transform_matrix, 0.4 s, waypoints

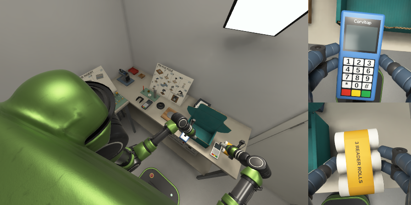R 570 -211 144, 50 0 -87, 0 -100 0, 51, tips 0 -35 145, 12 33 146, -12 33 146. L 483 58 157, 31 0 -95, 0 -100 0, 52, tips 0 34 145, 12 -35 146, -12 -35 146. Base. Camera 92 46 928, 47 39 -79, 64 -77 0
right matrix: 0.868 -0.002 0.497 0.570 -0.002 -1.000 0.000 -0.211 0.497 -0.001 -0.868 0.144; gripper: 0.051; thumb: 0.000 -0.035 0.145; index: 0.012 0.033 0.146; middle: -0.012 0.033 0.146
left matrix: 0.951 -0.004 0.308 0.483 -0.005 -1.000 0.002 0.058 0.308 -0.003 -0.951 0.157; gripper: 0.052; thumb: 0.000 0.034 0.145; index: 0.012 -0.035 0.146; middle: -0.012 -0.035 0.146
base: 0.000 0.000 0.000

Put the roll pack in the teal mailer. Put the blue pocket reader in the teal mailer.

right matrix: 0.868 -0.002 0.496 0.569 -0.002 -1.000 0.001 -0.211 0.496 -0.002 -0.868 0.144; gripper: 0.037; thumb: 0.000 -0.016 0.140; index: 0.012 0.016 0.142; middle: -0.012 0.015 0.142
left matrix: 0.952 -0.001 0.307 0.592 -0.010 -1.000 0.028 0.000 0.307 -0.030 -0.951 0.131; gripper: 0.037; thumb: 0.000 0.015 0.140; index: 0.012 -0.018 0.143; middle: -0.012 -0.018 0.143
